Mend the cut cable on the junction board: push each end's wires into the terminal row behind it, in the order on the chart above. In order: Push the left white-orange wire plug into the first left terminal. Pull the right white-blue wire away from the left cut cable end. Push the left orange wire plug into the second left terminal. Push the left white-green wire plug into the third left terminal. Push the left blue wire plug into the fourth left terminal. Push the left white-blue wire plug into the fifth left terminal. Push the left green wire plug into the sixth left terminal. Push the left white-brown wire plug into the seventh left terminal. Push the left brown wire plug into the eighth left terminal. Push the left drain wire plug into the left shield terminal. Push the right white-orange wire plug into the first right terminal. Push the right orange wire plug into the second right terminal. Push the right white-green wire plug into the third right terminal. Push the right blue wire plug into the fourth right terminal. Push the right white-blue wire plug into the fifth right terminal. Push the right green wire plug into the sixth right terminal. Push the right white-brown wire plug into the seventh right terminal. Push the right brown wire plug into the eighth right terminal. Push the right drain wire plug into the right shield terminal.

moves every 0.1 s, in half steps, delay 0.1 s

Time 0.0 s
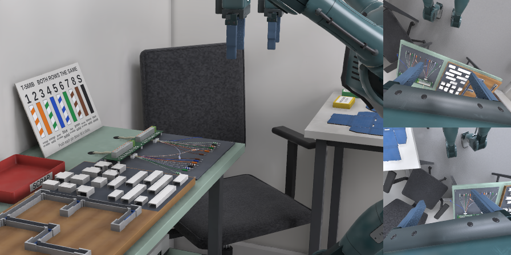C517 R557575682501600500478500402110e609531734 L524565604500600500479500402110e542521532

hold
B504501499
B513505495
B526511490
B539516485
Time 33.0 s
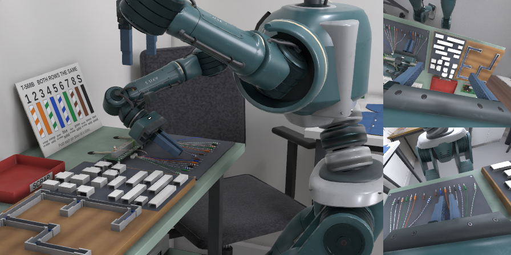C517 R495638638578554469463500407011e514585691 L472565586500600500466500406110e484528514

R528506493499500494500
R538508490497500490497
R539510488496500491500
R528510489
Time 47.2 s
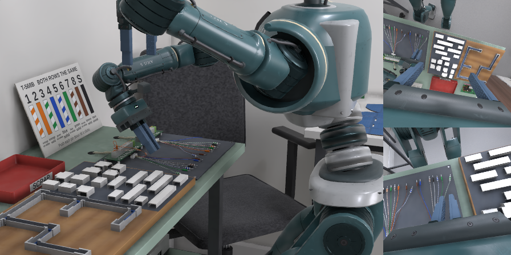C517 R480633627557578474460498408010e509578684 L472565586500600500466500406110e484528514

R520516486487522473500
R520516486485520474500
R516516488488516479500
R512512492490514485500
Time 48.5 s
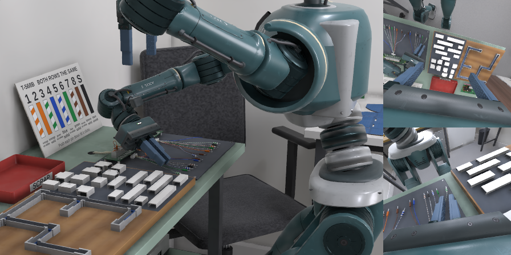C517 R486638623567555450441500420010e513590684 L472565586500600500466500406110e484528514

R530506479494500492500
R531508476495500494500
R526512481496500495500
R518512487498500496500
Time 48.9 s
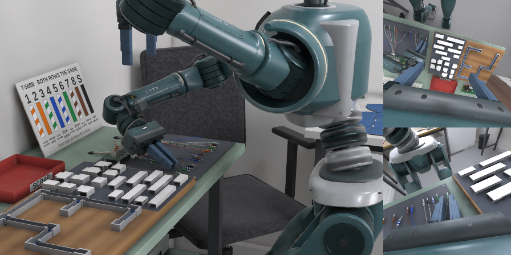C517 R491639619570550448441500420010e515593685 L472565586500600500466500406110e484528514

R508510494
R503508496
hold
R502504499
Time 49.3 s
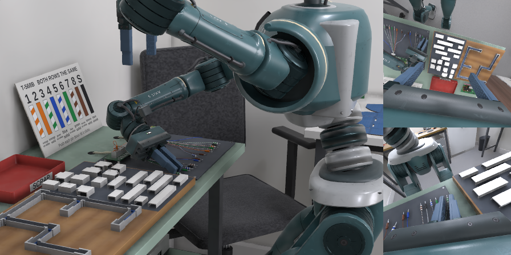C517 R494641617571548448441500420010e515595685 L472565586500600500466500406110e484528514

hold
hold
R500504500500500500489
hold
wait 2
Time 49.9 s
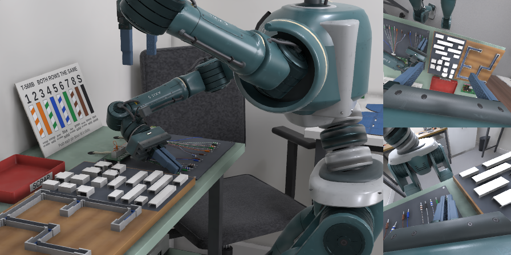C517 R494641617571548448441500420004e515595685 L472565586500600500466500406110e484528514

R500500500502498504500
R497492504505492511500
R493484512511486517500
R489476523513484522500
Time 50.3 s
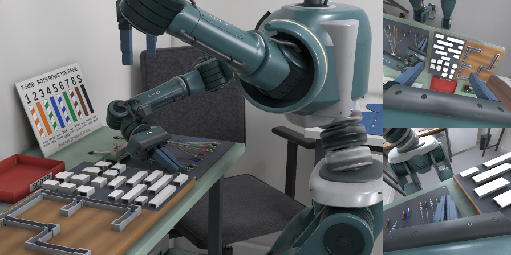C517 R494641617571551450443500418003e515594685 L472565586500600500466500406110e484528514

R489474532515482526500
R489476541513480527500e493450526
R489478546513480527500
R487478546514480529500
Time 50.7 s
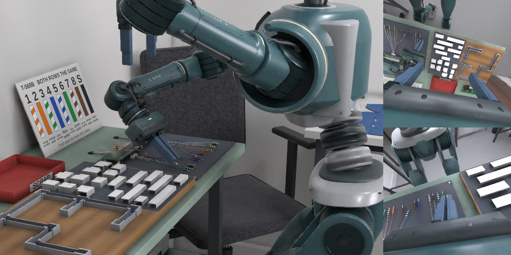C517 R491636623565567465454499411003e513585689 L472565586500600500466500406110e484528514

R487476546512480530500
R487476546512478530500
R485480543511480528500
R482484536510480529500
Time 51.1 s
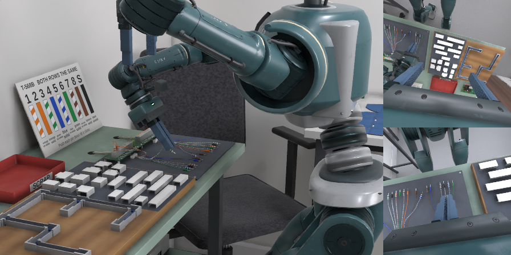C517 R489631633554582480468498405003e513576695 L472565586500600500466500406110e484528514

R480490528507480528500
R477492522504480531500
R475494517502480532500
R472496516502480530500
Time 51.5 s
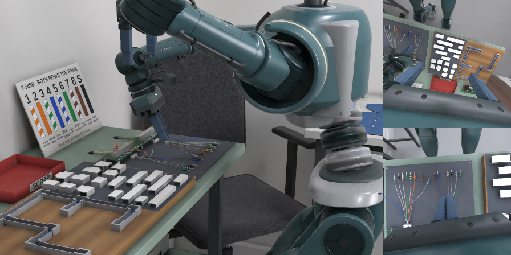C517 R484629639537592491482498402003e515570699 L472565586500600500466500406110e484528514

R472498516502480530500
R472496516501482533500
R473496518500482531500
R472496516502482530500
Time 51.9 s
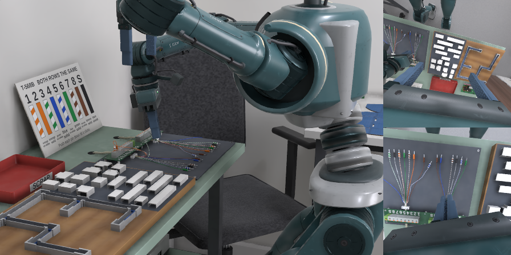C517 R479628643516599495497496400003e517567703 L472565586500600500466500406110e484528514

R472498516502480530500
R472496516502480530500
R471498514500480531500
R468500511500482531500
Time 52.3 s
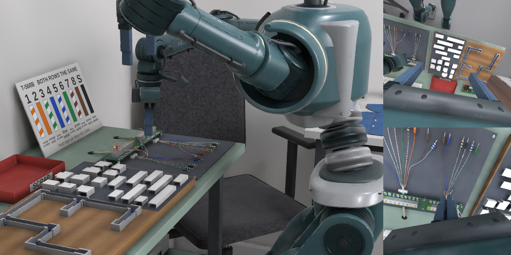C517 R473627646495600497512497401003e520566708 L472565586500600500466500406110e484528514

R465504506497480530500
R460508500494480529500
R458512496493480530500
R457512494493480530500
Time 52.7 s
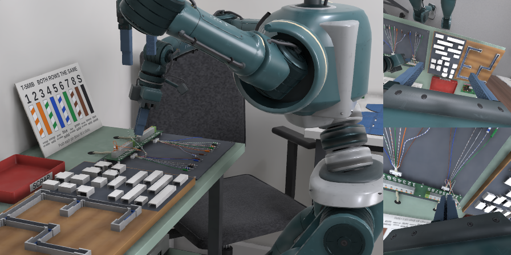C517 R466628647474596492526499403003e524567712 L472565586500600500466500406110e484528514

R462512494493482526500
R468508493493486521500
R478506495494492514500
R487502497497496508500
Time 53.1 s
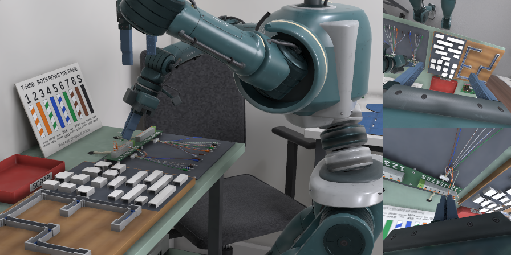C517 R458630646458589483538500408003e526571714 L472565586500600500466500406110e484528514

hold
hold
R500502500
hold
hold
